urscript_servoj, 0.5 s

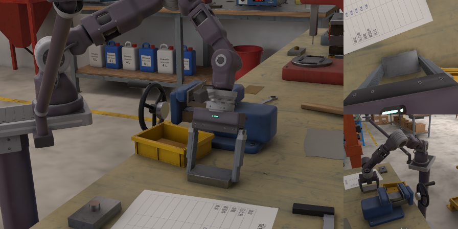R joints 1 63 -42 93 29 42 -94, 419 -274 19, -23 -22 -95, -71 71 0, 100. Camera 20 -1264 527, 28 90 -32, 95 -31 -4
servoj([0.0180, 1.1063, -0.7303, 1.6282, 0.5141, 0.7309, -1.6425])
rq_move(24)

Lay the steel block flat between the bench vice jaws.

servoj([-0.0564, 0.9198, -0.7610, 1.7226, 0.3899, 0.7313, -1.7812])
rq_move(56)
